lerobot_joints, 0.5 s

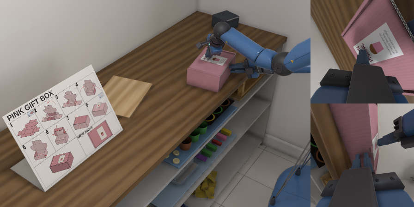R joints -31 -5 97 -53 -37 -32, 566 -48 61, 94 0 -34, 34 0 94, 13. L joints -18 36 67 16 -74 -122, 694 -47 105, 36 -40 -84, -54 64 -54, 0. Torso joints 706. Base. Camera 119 1648 1105, 37 -72 -59, -89 -46 0
{"right_j1.pos": -31.2, "right_j2.pos": -5.2, "right_j3.pos": 96.9, "right_j4.pos": -53.2, "right_j5.pos": -37.5, "right_j6.pos": -31.6, "right_grip.pos": 14, "left_j1.pos": -18.0, "left_j2.pos": 35.9, "left_j3.pos": 67.1, "left_j4.pos": 16.3, "left_j5.pos": -74.4, "left_j6.pos": -122.0, "left_grip.pos": 0, "t1.pos": 706.0, "forward.pos": 0.0, "left.pos": 0.0, "turn_left.pos": 0.0}

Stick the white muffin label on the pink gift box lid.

{"right_j1.pos": -31.1, "right_j2.pos": -5.0, "right_j3.pos": 96.8, "right_j4.pos": -52.8, "right_j5.pos": -37.5, "right_j6.pos": -32.0, "right_grip.pos": 14, "left_j1.pos": -20.1, "left_j2.pos": 26.1, "left_j3.pos": 82.5, "left_j4.pos": 15.3, "left_j5.pos": -80.6, "left_j6.pos": -118.2, "left_grip.pos": 0, "t1.pos": 705.8, "forward.pos": -0.2, "left.pos": 0.0, "turn_left.pos": 0.0}
